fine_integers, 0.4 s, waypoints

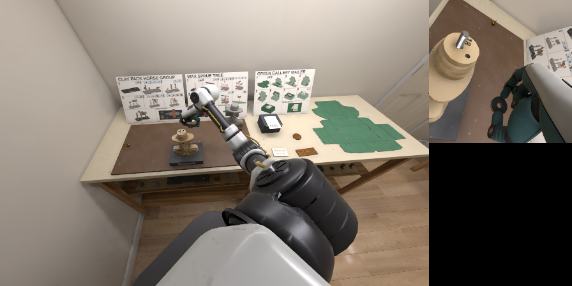R 535 -369 158, 0 -1 -100, 82 57 0, 12, tips 17 27 107, 18 65 108, 6 44 64, -10 42 58, -22 41 52. Base. Head -45 50. Camera 47 -60 694, 45 -45 -77, -71 -71 0
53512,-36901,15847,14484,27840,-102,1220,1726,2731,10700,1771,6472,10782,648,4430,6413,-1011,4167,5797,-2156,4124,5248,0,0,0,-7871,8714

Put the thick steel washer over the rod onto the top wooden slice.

51040,-32699,23913,17613,26097,-34,0,1731,2980,10523,1850,5986,10568,650,4459,6405,-1047,4195,5771,-2106,4063,5285,11,0,-4,-7857,8716
